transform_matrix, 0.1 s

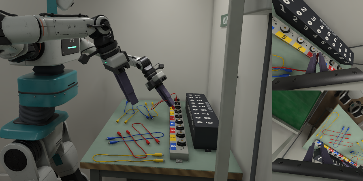R 438 -236 1031, 37 20 -91, -48 87 0, 26. L 579 238 887, 59 -19 -78, 52 -65 55, 11. Base. Camera 551 -1053 1251, -12 97 -22, 99 12 1
right matrix: -0.792 -0.484 0.373 0.438 -0.439 0.875 0.205 -0.236 -0.425 -0.002 -0.905 1.031; gripper: 0.026
left matrix: 0.618 0.515 0.594 0.579 0.732 -0.653 -0.195 0.238 0.287 0.555 -0.781 0.887; gripper: 0.011
base: 0.000 0.000 0.000

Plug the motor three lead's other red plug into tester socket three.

right matrix: -0.791 -0.485 0.373 0.438 -0.439 0.875 0.204 -0.236 -0.425 -0.002 -0.905 1.031
left matrix: 0.346 0.676 0.650 0.593 0.933 -0.320 -0.164 0.257 0.097 0.663 -0.742 0.904; gripper: 0.000
